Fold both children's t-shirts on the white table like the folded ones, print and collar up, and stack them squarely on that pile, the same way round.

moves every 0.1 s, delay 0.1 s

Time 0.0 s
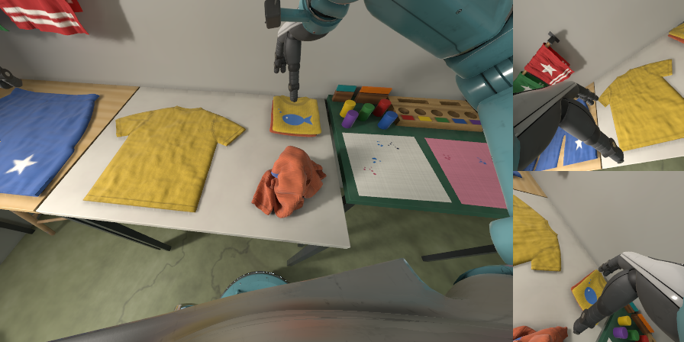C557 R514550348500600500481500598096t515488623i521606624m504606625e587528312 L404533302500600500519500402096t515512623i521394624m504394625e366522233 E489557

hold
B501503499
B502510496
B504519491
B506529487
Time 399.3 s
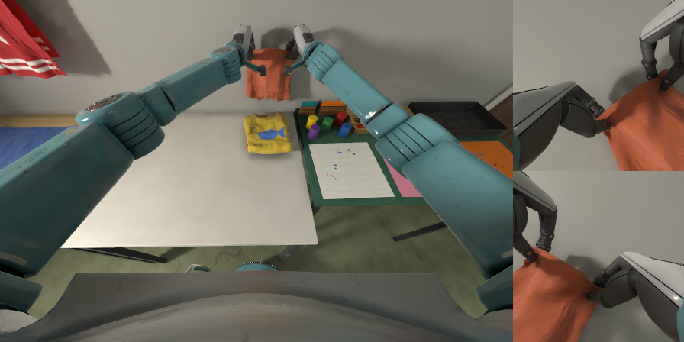C557 R525566419477567570497428569003t516534625i522551626m509552627e570558304 L492566418521568571499572431003t516467625i522449626m505450627e441549307 E500557

Le499487503
Le500486502
Le501486502
R500502501 L499502501
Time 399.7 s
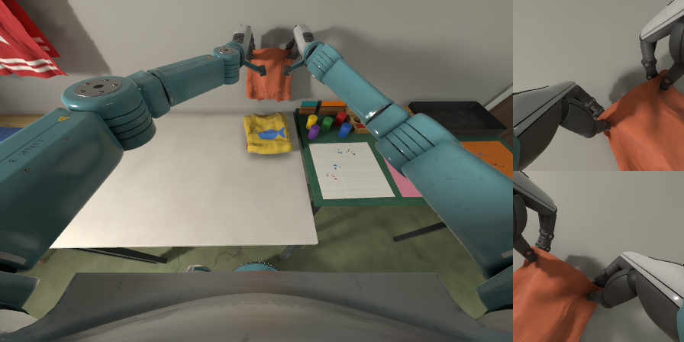C557 R525566419477567570497428569003t516534625i522551626m509552627e570558304 L492566418521568571499572431003t516467625i522449626m505450627e441543308 E500557

R499505502501500500500 L499506502501500500500
R498508503502500500500 L498509503
R499510503502501500500 L498509503502499500500
R499510503502501501500 L499509503503499500500
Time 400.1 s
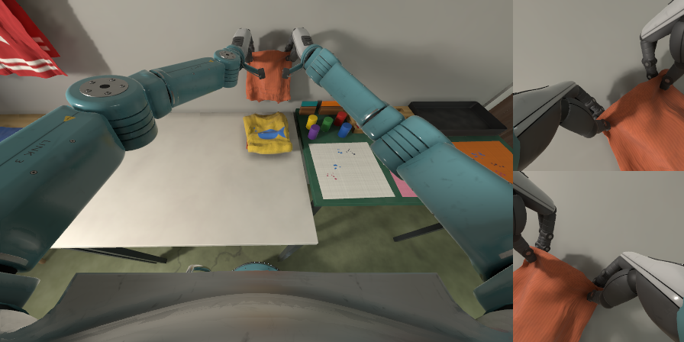C557 R525569420477566571497426568003t516534625i522551626m509552627e568559304 L491569419521567571499573432003t516467625i522449626m505449627e442543308 E500557

R499510503502500501500 L498511503
R499512502502500500500 L499512502502500499500
R500513502502501500500 L499513501503500499500
R500514501502501501500 L499514500
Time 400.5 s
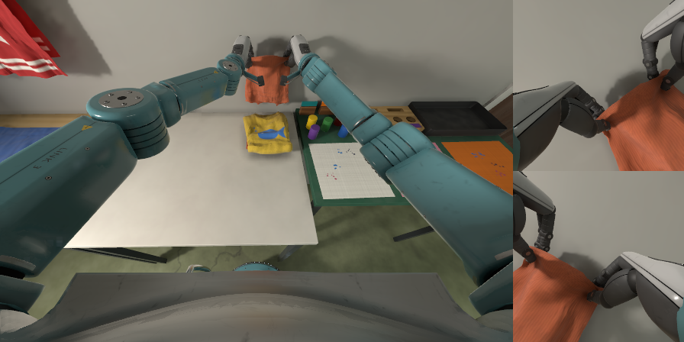C557 R524573421477564573498425566003t516534625i522551626m509552627e564562303 L491573420521564574500575434003t516467625i522449626m505449627e446547307 E500557

R500516500502500500500 L500516500502499500500
R500516500503500500500 L500516501502499500500
R500515500 L500514500502500500500e530509491
R500514498 L499513498e515508494
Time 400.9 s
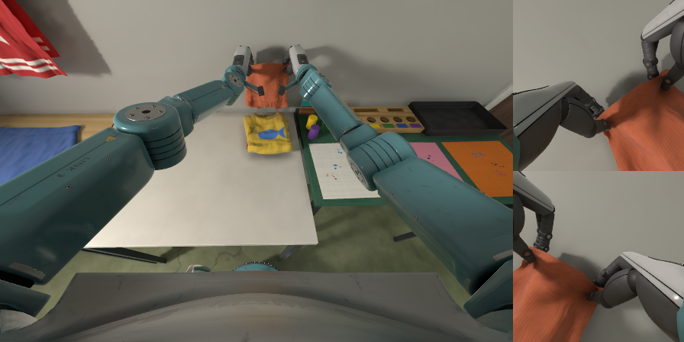C557 R524580421477562575499423563003t516534625i522551626m509552627e558566301 L491580421521562576501577437003t516467625i522449626m505449627e453552305 E500557

R500509495 L500510496e490507501
R501506491 L500509491499500500500e465507506
R501504485499500500500e525512492 L500505485e454507505
R500505481498500500500e530511491 L500502481498500500500
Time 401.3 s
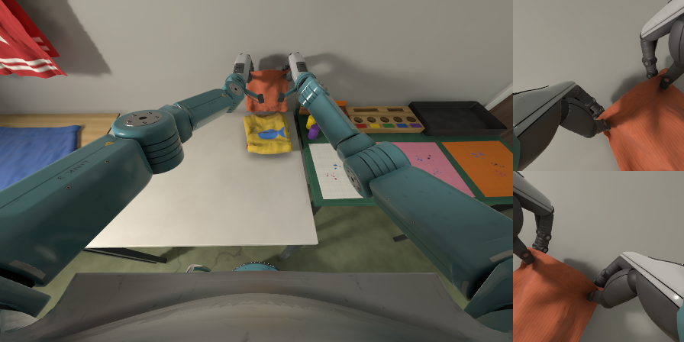C557 R524584418477562575499423563003t516534625i522551626m509552627e557571299 L491585418521562576500577436003t516467625i522449626m505449627e451555304 E500557

R500506481497499500500e526510492 L500504481497500500500
R500506483496499499500e520508492 L500506483497501500500
R500507484496499499500e517506493 L500507484496501501500
R500507485497499499500e516505493 L500507485496501501500
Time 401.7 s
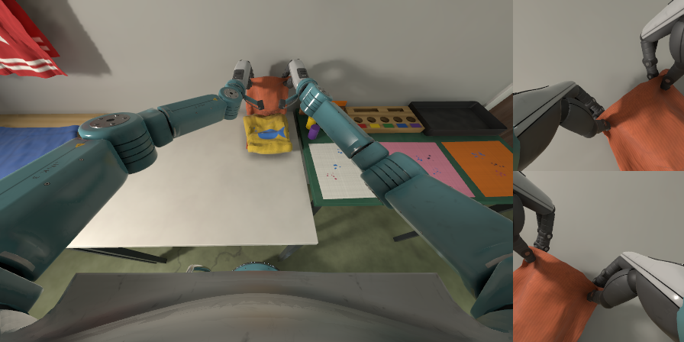C557 R524586410477566572498426567003t516534625i522551626m509552627e568575296 L491587410521565573500574433003t516467625i522449626m505449627e436557305 E500557

R501507485497499499500 L501507486497501500500
R500507486496499500500 L500507486497500500500
R500507487496500500500 L500506487496500501500
R500507487496500499500 L500507487496501501500
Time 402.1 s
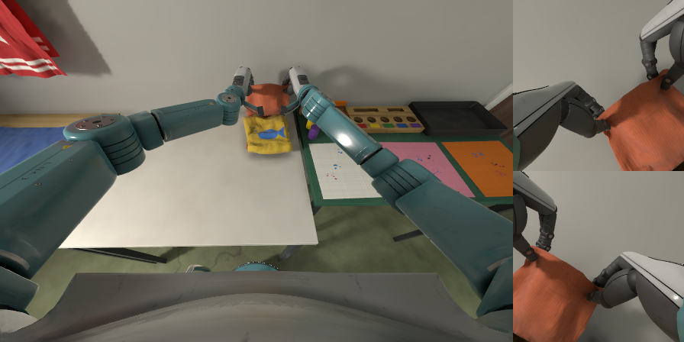C557 R524589404477570568497430571003t516534625i522551626m509552627e575577293 L491590403520569569499571429003t516467625i522449626m505449627e430557304 E500557

R500507488496499499500 L500507488496501501500
R501507489496499499500 L500508489495501500500
R501507489496499499500 L500507489495501501500
R500507490495499499500 L500507490496500501500
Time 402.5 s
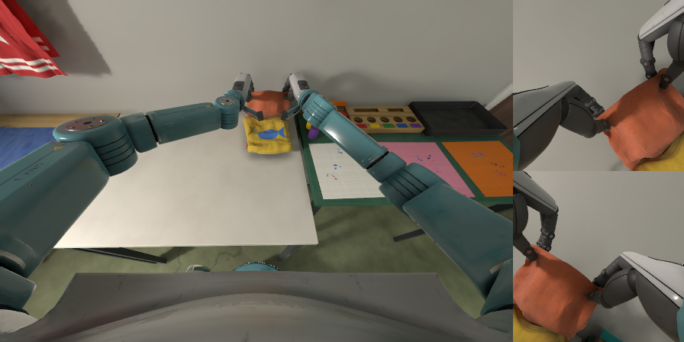C557 R524593399477574563495434575003t516534625i522551626m509552627e579578291 L491593398521574564497566425003t516467625i522449626m505449627e426558304 E500557

R500507491495499500500 L500507491496500501500
R500506491496499500500 L500507491496501500500
R500507492497500499500 L500506492496501500500
R500505493497500499500 L500506493497500501500
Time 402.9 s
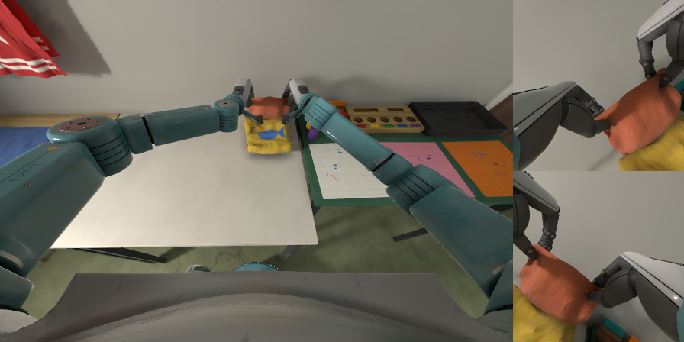C557 R524596394477578558494439579003t516534625i522551626m509552627e582577290 L491596394520578559496561421003t516467625i522449626m505450627e423558303 E500557

R500505494497499499500 L500505494497500501500
R501503495 L500504495
R501501498499500500500
hold
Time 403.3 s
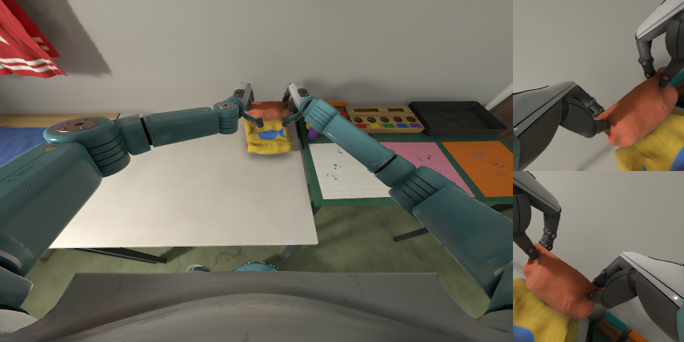C557 R525598392478580556492442581003t516534625i522551626m509552627e583577289 L491598391520580557495559419003t516467625i522449626m505450627e422558303 E500557

hold
hold
R500500500
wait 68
R500502497499500500500 L500502497498501500500
R500505494497499500500 L500504494497501500500
R500507491496499499500 L500506492496501500500e497496501
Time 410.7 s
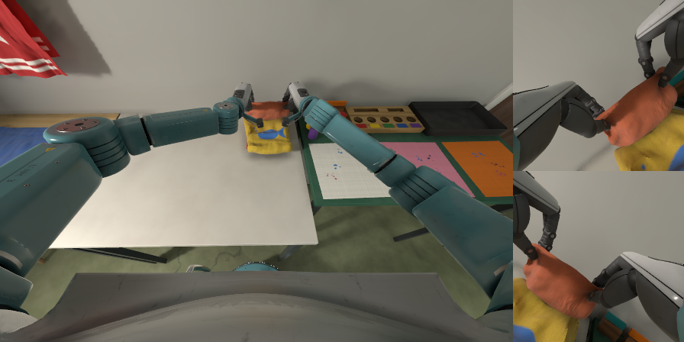C557 R524598392478581555493442581003t516534625i522551626m509552627e584578289 L491599391520581556495558418003t516467625i522449626m505450627e422558303 E500557

R500507490496499499500 L500508491495500501500
R500509489495499499500 L500508490495501501500
R500510489495499499500 L501509488495501501500
R500510488494499499500 L500510487494501501500
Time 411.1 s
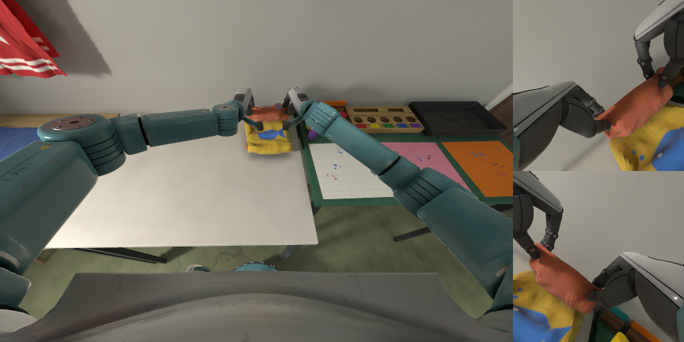C557 R524602387478584549491448585003t516534625i522551626m509552627e586577288 L492602387520584550494552415003t516467625i522449626m505450627e421557303 E500557

R500510487494499499500 L500510487493501501500
R500510487494499499500 L500509487494501500500
R500511487494499499500e506497499 L501510487494501501500
R500510487494499499500 L500510487494501501500
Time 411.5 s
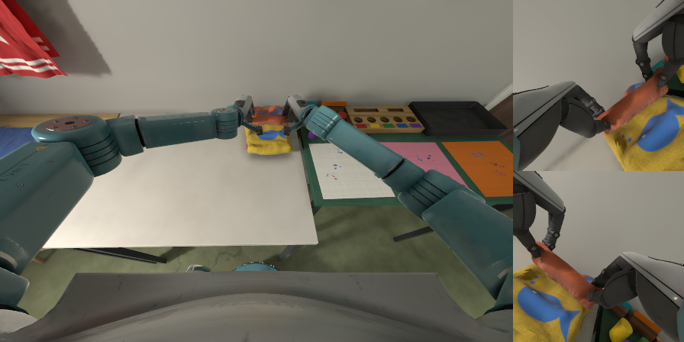C557 R525606382479588542489455589003t516534625i521551626m509552626e588577287 L492606381520588542492545411003t516467625i522449626m505450627e419557302 E500557

R500509487494499499500 L501509487494501501500
R500509488494499499500 L500509488494501501500
R500509489495500499500 L500508489495501501500e498497500
R500507490496500499500 L500507491496500501500e499497501
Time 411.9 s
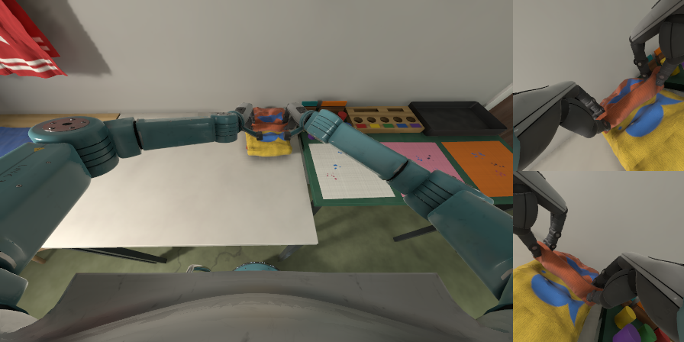C557 R525611376480592534487463592003t515533625i521551626m509552626e590577286 L492610375519592534490536407003t516467625i522449626m505450627e418557302 E500557

R500506492497499499500 L500506492497500500500
R500503496498499499500 L500504495498500500500
R500500499499500500500
hold
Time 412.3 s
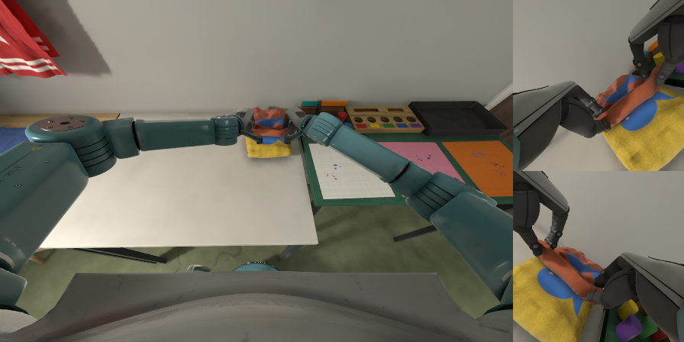C557 R525613372481594530486467594003t515533625i521550626m509552626e591577285 L492613372519594530490532406003t516467625i522449626m505450627e417556302 E500557

hold
hold
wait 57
R500496503501500500500 L500495504501500500500
R500491508503500501500 L500490508503500499500
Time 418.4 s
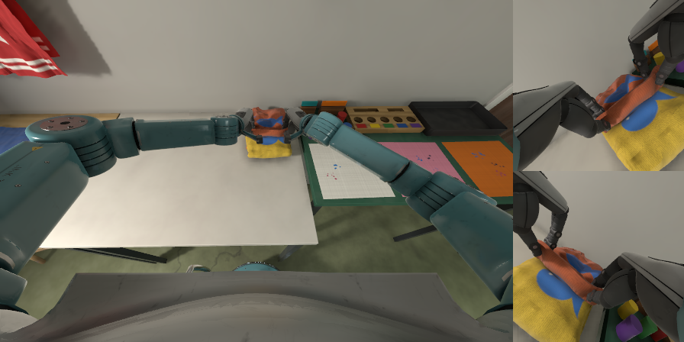C557 R525613373481594530487468594003t515533625i521550626m509552626e591577285 L492613372518594530490532406003t516467625i522449626m505450627e417556302 E500557

R500488510504500501500 L500488510504500499500
R500487511504501501500 L500488511504499500500
R501486512505501501500 L500486512505499500500
R501486512505501501500 L500485512505499499500
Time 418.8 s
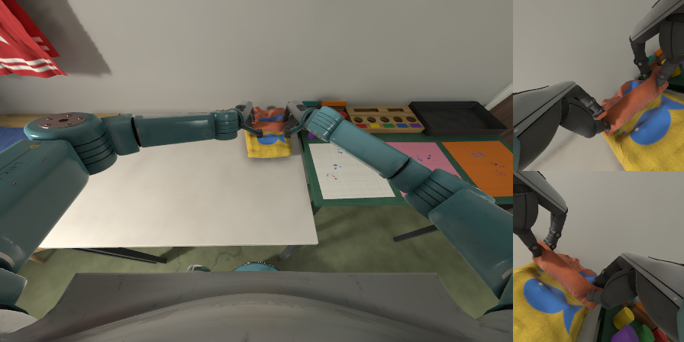C557 R525608377480591535488462592003t515533625i521550626m509552626e590576287 L492607377519592535491538408003t516467625i522449626m505450627e418555303 E500557

R500485513505501501500 L500485513505500499500
R500484514506501501500 L500484514506500499500e503494502
R500484514506500501500 L500484515506499499500
R500483515506500501500 L499484515506499499500
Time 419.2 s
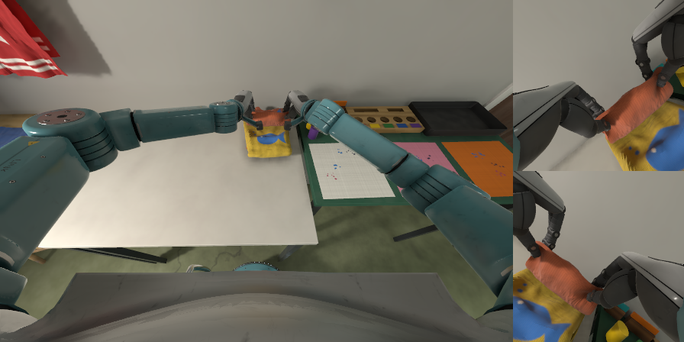C557 R525601383479588543490455589003t515533625i521551626m509552626e589575288 L492601383520588543492545411003t516467625i522449626m505450627e419554303 E500557

R500483516506501501500 L499483516506499499500
R500482517506501501500 L499482517506499499500
R500482519506501501500 L500481519506499499500
R500481520506501501500e492492510 L500481520507499499500
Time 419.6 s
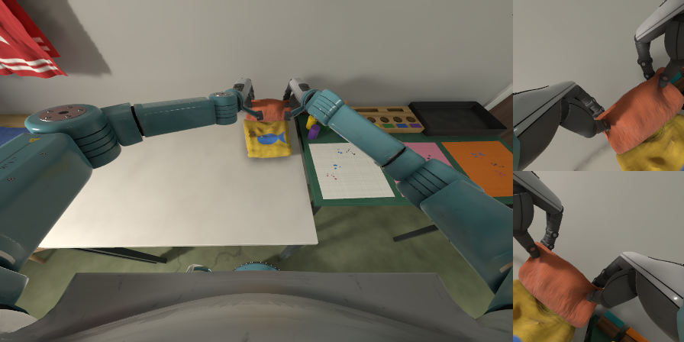C557 R525594391478584550491447584003t515534625i521551626m509552626e586574291 L492593390520584551494553415003t516467625i522449626m505450627e420552304 E500557

R500481521507501501500e492492510 L500481521507499499500
R500480521507501501500 L500480521507499499500
R500479519507501501500 L500479519507499498500e509493503
R500477516507501502500 L499478516507499498500
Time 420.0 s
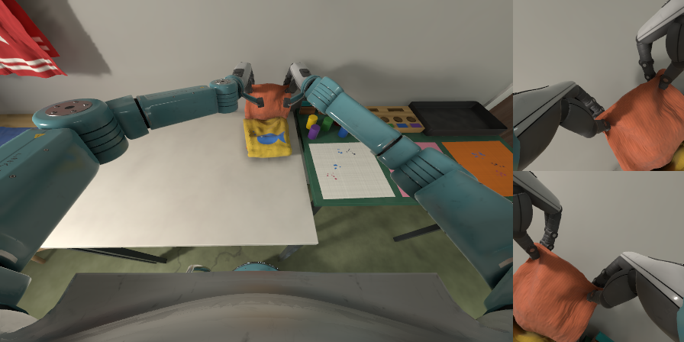C557 R524585400478578558493439579003t515534625i521551626m509552627e582570295 L492584400521578559496561421003t516467625i522449626m505450627e424551305 E500557

R499475513506501502500 L499474513506499499500
R499471511506501501500 L499471511505499499500
R498466509505501501500 L497466509505499499500
R496465507504501501500 L496465507505500500500
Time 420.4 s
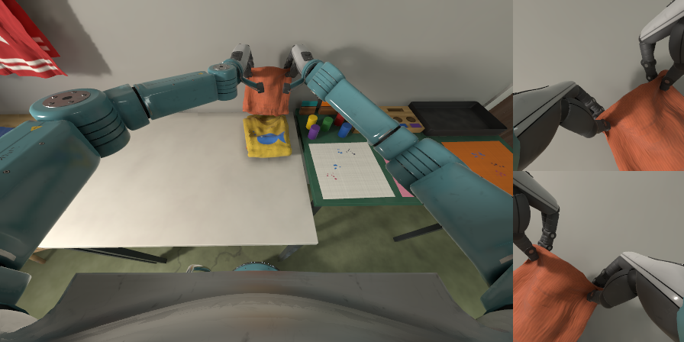C557 R524573406477572565496433574003t515534625i522551626m509552627e579567298 L491573406521573565498567426003t516467625i522449626m505450627e427547307 E500557

R494472505504500500500 L494472505504500500500e495486501
R493481503504500500500 L493481503503499499500
R496491502 L495491502502499499500
hold
